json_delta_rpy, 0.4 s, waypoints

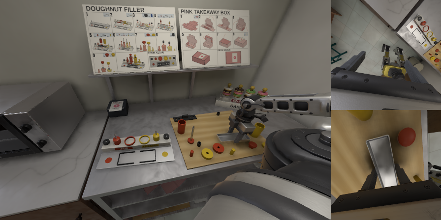R 199 -575 31, 0 0 -100, -85 53 0, 49. L 330 200 468, 0 0 -100, 0 -100 0, 110. Base. Head -38 36. Camera 109 -53 486, 64 -49 -59, -61 -79 0

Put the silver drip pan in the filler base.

{"right": {"position": {"x": 1.1, "y": 4.0, "z": 55.2}, "rotation": {"roll": 0.0, "pitch": 0.0, "yaw": -0.5}, "grip": 0.36}, "left": {"position": {"x": -0.4, "y": -0.7, "z": -0.1}}, "head": {"pan": 0.1, "tilt": -0.1}}
